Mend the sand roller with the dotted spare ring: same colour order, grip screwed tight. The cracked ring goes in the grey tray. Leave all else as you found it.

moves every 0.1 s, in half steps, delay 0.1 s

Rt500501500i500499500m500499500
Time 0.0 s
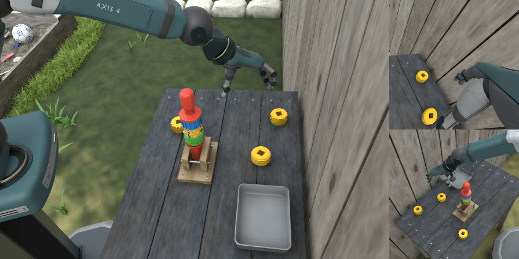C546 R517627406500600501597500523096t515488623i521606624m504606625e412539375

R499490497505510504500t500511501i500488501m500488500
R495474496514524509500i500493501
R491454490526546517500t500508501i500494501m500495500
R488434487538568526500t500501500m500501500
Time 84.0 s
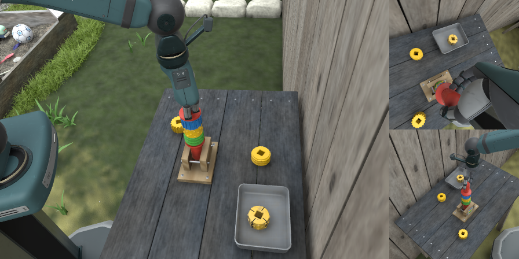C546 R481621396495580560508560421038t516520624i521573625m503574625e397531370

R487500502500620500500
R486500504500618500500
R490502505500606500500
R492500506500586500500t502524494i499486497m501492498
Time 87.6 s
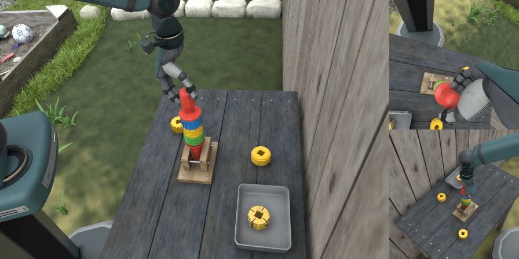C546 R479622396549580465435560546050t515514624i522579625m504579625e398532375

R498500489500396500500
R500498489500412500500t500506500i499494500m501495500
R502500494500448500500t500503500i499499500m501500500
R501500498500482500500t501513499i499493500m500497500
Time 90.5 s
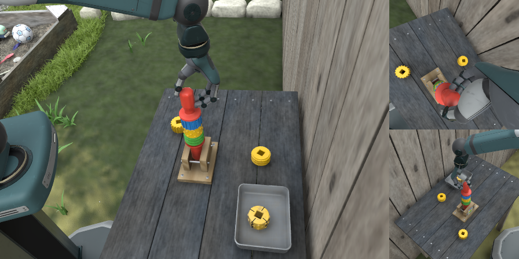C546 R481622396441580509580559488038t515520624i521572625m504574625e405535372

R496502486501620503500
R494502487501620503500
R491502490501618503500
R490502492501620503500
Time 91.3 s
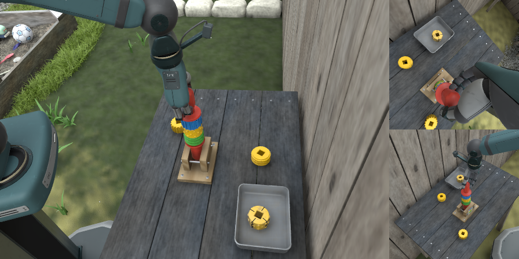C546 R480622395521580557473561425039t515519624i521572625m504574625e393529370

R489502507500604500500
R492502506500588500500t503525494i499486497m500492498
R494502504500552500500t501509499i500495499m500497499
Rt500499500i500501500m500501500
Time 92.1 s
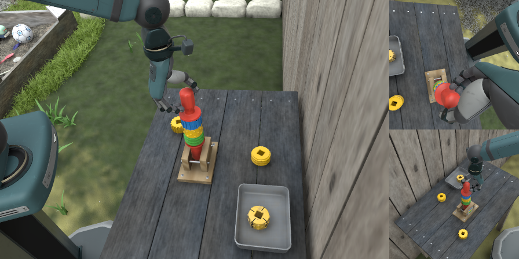C546 R479622395553580528429560463046t515515624i521576625m504577625e392529371

R503500497501464498500
R506500494500430500500m500501500
R509500493500404500500
R513500494500390500500i500501500
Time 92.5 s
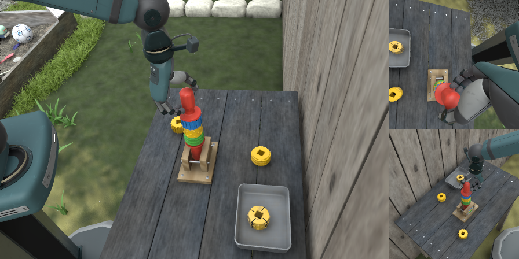C546 R480622395544580541441560446049t515514624i521578625m504578625e392529371

R513500498500382500500t500501500
R513500500500380500500
R512500502501380498500
R511500504501382498500
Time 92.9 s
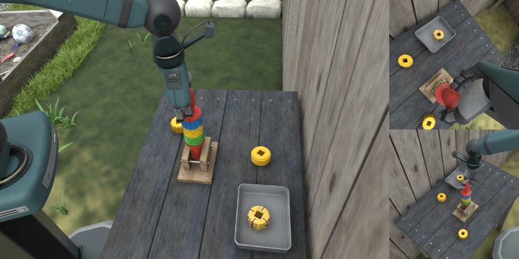C546 R480622395499580560501560420049t515514624i522579625m504578625e396530370

R510500508500382500500
R509500512500380500500
R506500513500380500500
R502500511500380500500
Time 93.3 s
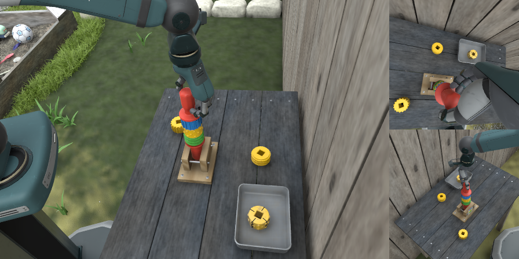C546 R481622396449580532568560457049t515514624i522579625m504578625e405534372

R500500513500380500500
R498500512500382500500
R495500513500380500500
R492500510500380500500
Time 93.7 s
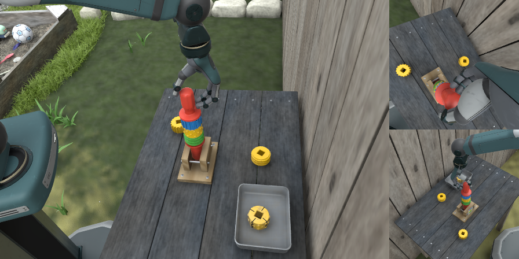C546 R481622397441580487578560517049t515514624i522579625m504578625e408536374

R488500509500382500500
R487500506500382500500
R488500504500382500500
R487498500500382500500
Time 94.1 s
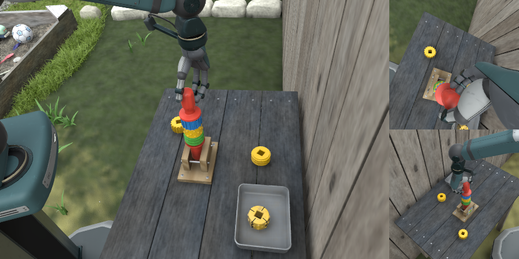C546 R480622397479580444528560575049t515514624i522579625m504578625e406535377

R488500498499380502500
R487500495499380502500
R490500492500382500500
R491498490500382500500
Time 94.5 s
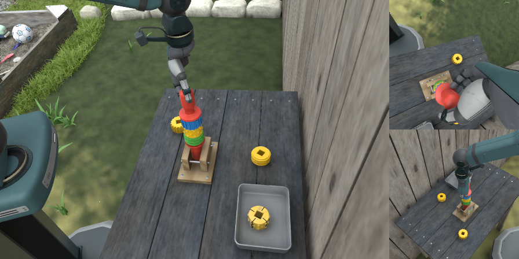C546 R479622397524580445468560573049t515514624i522579625m504578625e401533377

R494498487500380500500
R496500486500382500500
R500500489500394500500
R501500492500414500500t500506500i500494500m500495500
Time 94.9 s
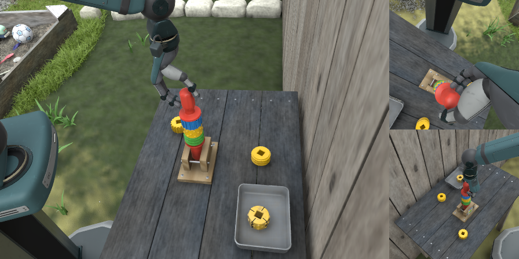C546 R479622396559580489422560515049t515514624i522579625m504578625e393530373

R502500494500450500500t500503500i500498500m500500501
R501500498500482500500t501513498i499492499m500497499
Rt502523495i499487498m500495499
Rt502532491i499481495m500491497
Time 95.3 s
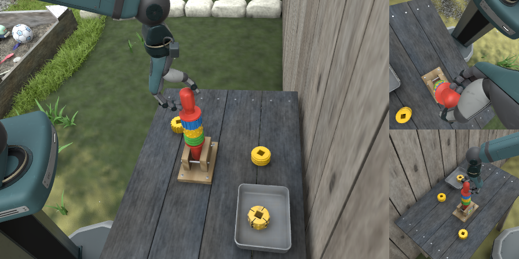C546 R479622396560580508421560490043t515518624i521575625m504576625e392529372

Ri499482496
Rt502532491i499480495m501490498
hold
hold
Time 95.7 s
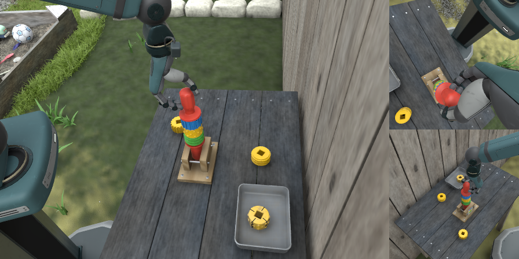C546 R479622396559580508420560490038t516520624i521573625m504574624e393529373

R496500505501536498500t502532490
R497502509501572498500
R500502513501598498500
R502502513501614498500
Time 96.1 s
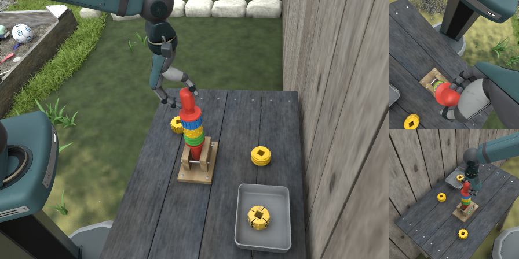C546 R479622396558580487421559516038t515520624i521572625m504574625e394530373

R504502514501620498500
R506502513501622498500
R509502510501622498500
R512502508501622498500
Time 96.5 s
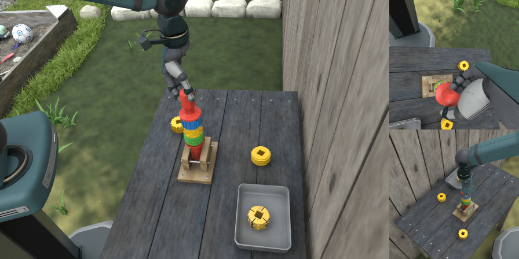C546 R479622396527580447462560570038t515520624i521573625m504574625e400533376

R513502505501620498500
R514502503501620498500
R513502498500622500500
R514502496500622500500
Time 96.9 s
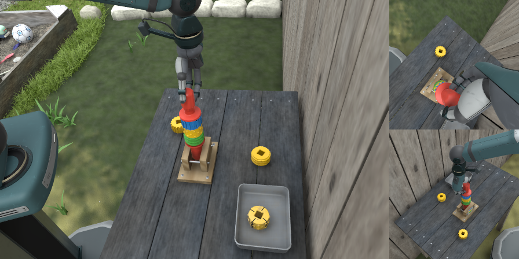C546 R480622397477580444531560574038t515520624i521573625m504574625e406536377

R513502494500620500500
R510502491500620500500
R508502488499620502500
R505502487499622502500
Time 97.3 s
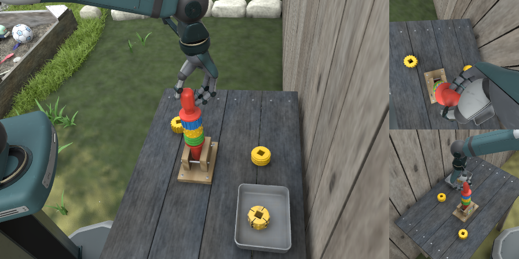C546 R481622397442581489579559515038t515520624i521573625m504574625e407536374

R503502486501622503500
R499502485501620503500
R496502486501620503500
R494502487501620503500
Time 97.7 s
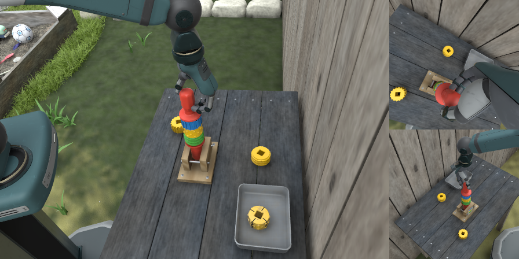C546 R481622396451581534567559456038t515520624i521573625m504574625e404534372

R491502488501620504500
R490502492501620504500
R487502495501620503500
R486502497501620503500
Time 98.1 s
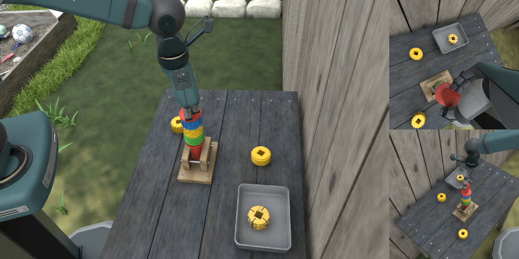C546 R480622395502580560499560420039t515520624i521573625m504574625e395530370

R487502502501618503500
R486500504500616500500
R488500504500604500500
R492502506500588500500t502524494i499486497m500492498
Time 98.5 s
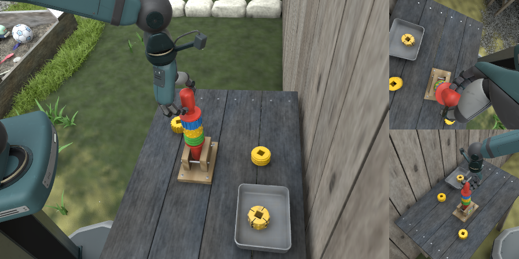C546 R480622395542580543444560443038t515520624i521573625m504574625e392529370

R494502504501552498500t501508498i500495499m500497499
R496500501501518498500t500499500i500501500m500501500
R497500501t500497500i500503500m500504500
Rt500498500i500504500m500505500
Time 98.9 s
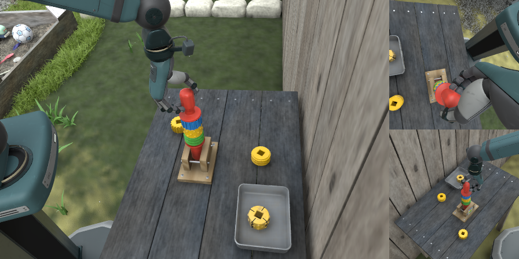C546 R480622395553580527429560463043t515517624i521574625m504575625e392529371

Rm500503500
R500500500501494498500t500498500i500503500
R503500497501470498500i500501500
R505500493500442500500
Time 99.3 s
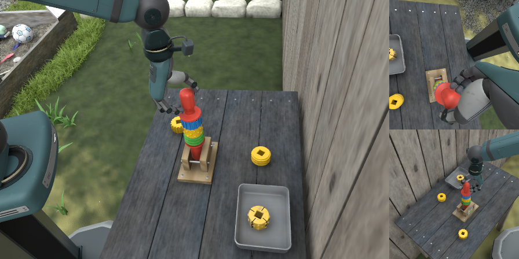C546 R480622395551580533433560457048t515515624i521578625m504578625e392529371

R509500493500412500500t500499500
R511500493500392500500i500501500m500501500
R512500496500384500500
R513500498500382500500t500501500
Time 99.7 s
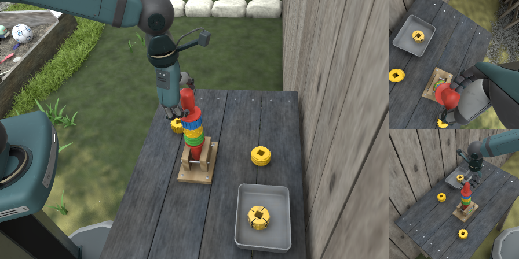C546 R480622395515580558479560423049t515514624i521578625m504579625e394530370

R514500503501382498500
R511500504501382498500
R510500508500382500500
R509500510500380500500
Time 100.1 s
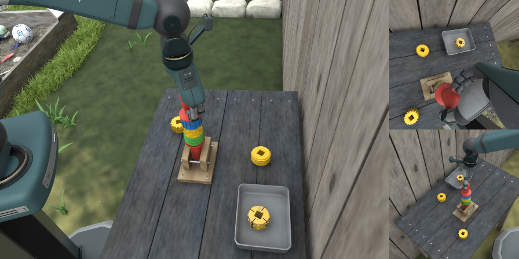C546 R481622396466580549546560435049t515515624i521578625m504579625e401532371

R506500513500380500500
R504500514500382500500
R500500513500382500500
R498500512500382500500
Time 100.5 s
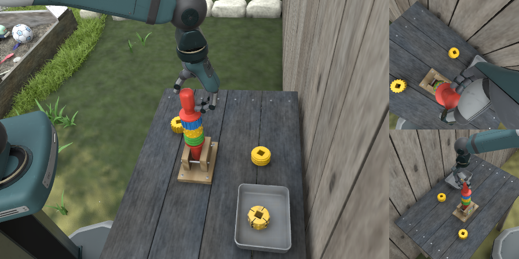C546 R481622397440580505580560494049t515515624i521578625m504579625e407536373

R496500511500382500500
R494500511500382500500
R490500509500382500500
R489500507500382500500
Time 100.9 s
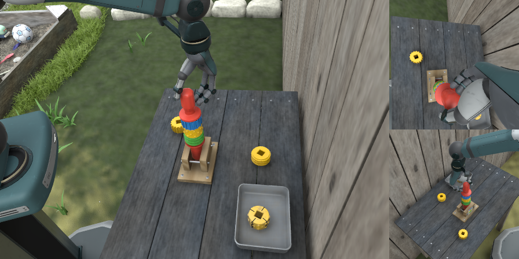C546 R480622397458580457556560557049t515515624i521578625m504579625e408537376

R488500504500382500500
R487500502499382502500
R487498500499382502500
R487500495500384500500
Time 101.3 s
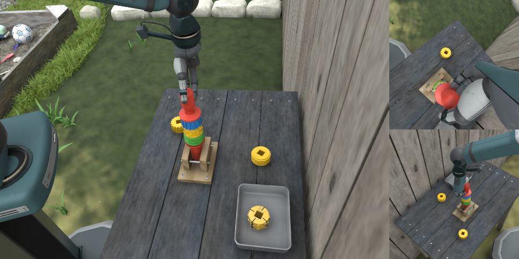C546 R480622397506580440491560579049t515515624i521578625m504579625e404535377

R487500493500384500500
R491500490500382500500
R493500489500382500500
R494500487500384500500
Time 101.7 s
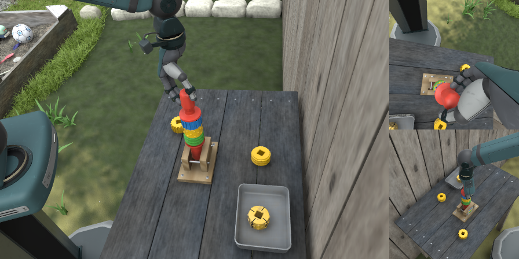C546 R479622396550580466434560545049t515515624i521578625m504579625e397531375

R498498489500402500500
R501500492500424500500t500506500i500495500m500495500
R501502496499456502500t500511500i500489500m500489500
Rt500504500i500496501m500495501
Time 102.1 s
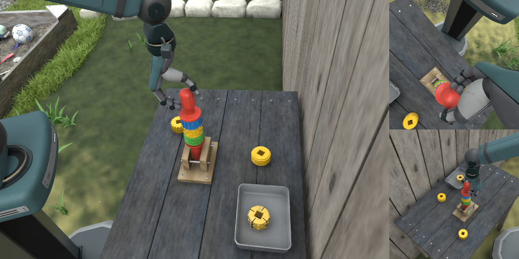C546 R479622396560580497420560504045t515516624i521576625m504577625e393530373

Rt500508499i499498500m500502500
R500500500t501521495i499491497m501500498
Rt502533490i499482495m501494497
Rt502531491
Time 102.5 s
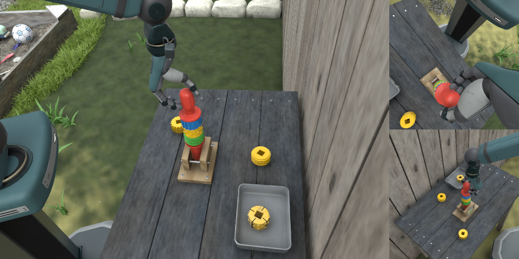C546 R479622396560580499420560501040t515519624i521574625m504575624e393530373

Rt503532490i499480495m500490498
R497500501501500498500
Ri499480495
hold
R497502501501504498500
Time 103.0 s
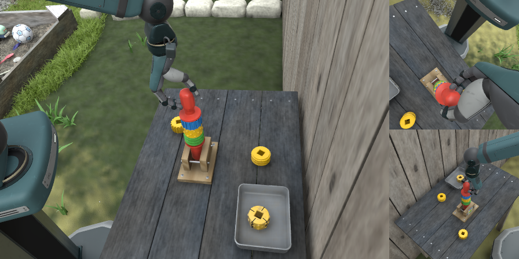C546 R480622396559581499419559501038t516520624i521573625m504575624e394530373

R496502505501526498500
R497502508501552496500
R499502510501578496500
R500502513501596498500
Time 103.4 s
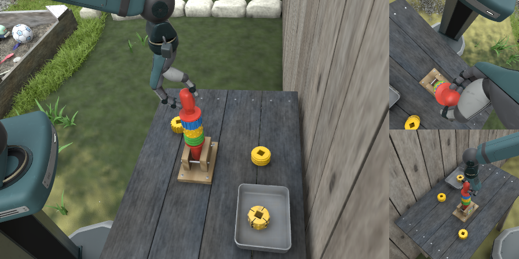C546 R479622396558581488421559516038t516520624i521573625m504574624e395530374

R504502514501602498500
R506502513501604498500
R507502511499606497500t501532490
R510502508499606497500
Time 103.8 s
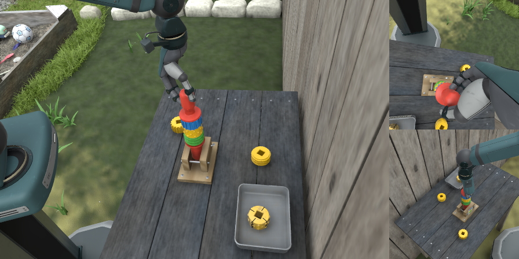C546 R479622396530580448457560568039t516520624i521573625m504574624e402534377

R511502506499604496500
R511502504501604496500
R512502502501606498500
R513502500500606500500
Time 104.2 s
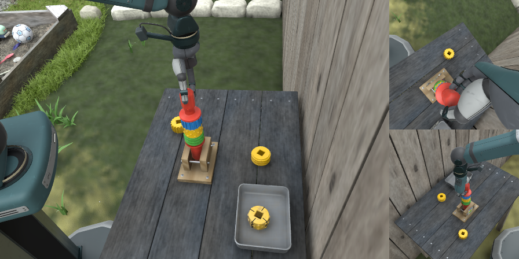C546 R479622397493580440509560579039t515520624i521573625m504575624e405535377

R514502496500606500500
R513502494499604502500
R512502491499604502500
R510502491499606502500
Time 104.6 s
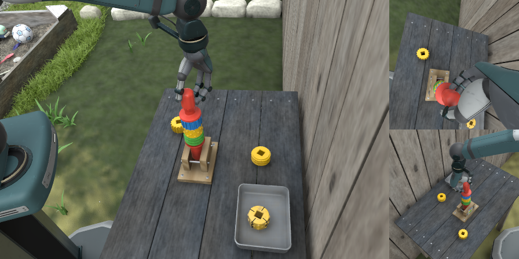C546 R480622397451580466566560545039t515520624i521573625m504575624e408536375

R508502488499606502500
R505502487499606502500
R503502486499604502500
R501502485501606503500
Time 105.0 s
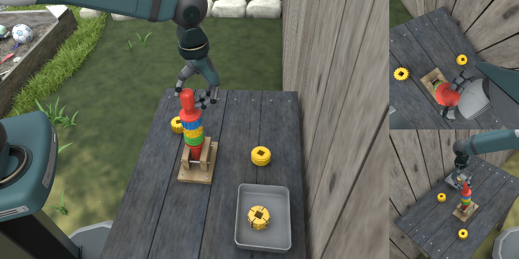C546 R481622397442581511580559486038t515520624i521573625m504574624e405535372

R498502487501606503500
R496502488501604503500
R493502489501604504500
R491502490501606504500
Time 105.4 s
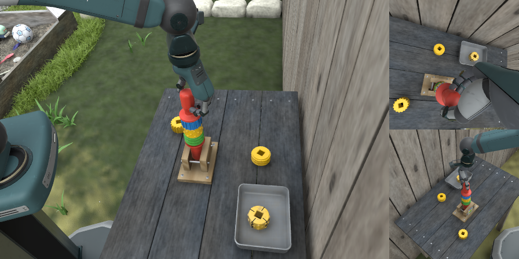C546 R481622396466580549549559436038t515520624i521572625m504575624e400532370

R488502492501606503500
R487502493501604503500
R486502497501604503500
R485502499501604503500
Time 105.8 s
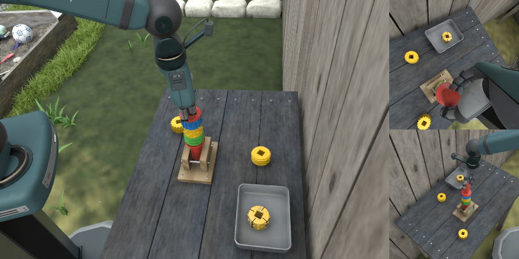C546 R481622395503580560498560420039t515520624i521572625m504575624e395530370

R487502502499590502500
R489502502500568500500
R491500501500540500500
Rt507532490
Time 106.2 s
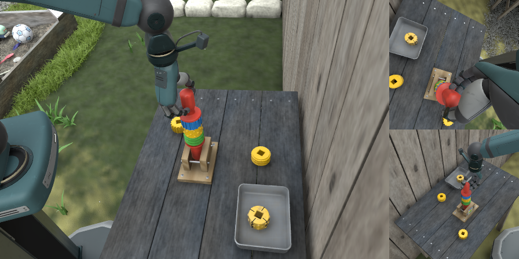C546 R480623395537580547451560437039t511520624i522572625m504575624e393529371

hold
hold
Rt505517497i499491498m500494499
Rt499500500i499500500m500499500
Rt500498500i500502500m500502500
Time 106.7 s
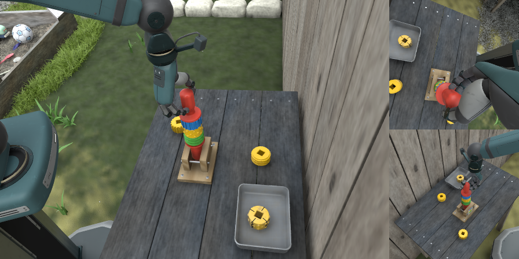C546 R480623395540580545447560440039t511519624i523572625m504575625e393529371

R496500501t500497500i500504500m500505500
Rt501494499i500507500m500508500
Rt503495500i499507500m500503500
Rt504497500
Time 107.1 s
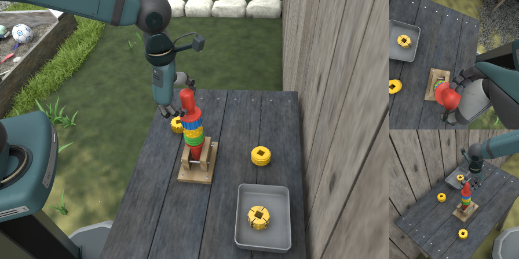C546 R480623395540580545447560441052t512513624i522579625m504581625e392529371

Rt503500501i499501501m500499501
R500488500t502490500i499511500m500511500
R500466500t501488500i499513500m500514500
R500438500m500512500
